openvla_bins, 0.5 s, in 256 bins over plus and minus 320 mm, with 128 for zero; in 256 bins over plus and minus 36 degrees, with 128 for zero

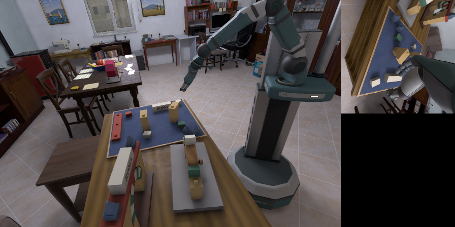R 92 -174 1035, -24 32 91, -47 79 -40, 51, tips 16 14 124, 21 79 125, 5 80 125. Base. Camera 589, -9 -84 -53

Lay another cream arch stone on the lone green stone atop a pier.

118 135 149 109 146 185 135 128 128 128 128 128 128 128 128 128 128 128 128
